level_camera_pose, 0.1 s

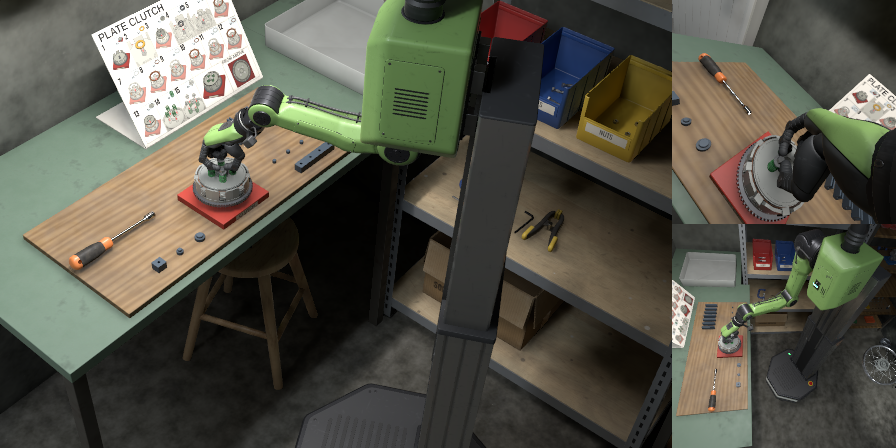R -204 1348 1589, 0 100 0, -94 0 35, 0, tips 14 36 107, 24 54 109, 7 44 70, -10 42 62. Base. Camera 2317, 3 69 73, 100 -4 0
R449837647500600500406500535000t500500500i500500500m500500500r500500500 B500500500

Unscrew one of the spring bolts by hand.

Rt495500499i503502499m500500499
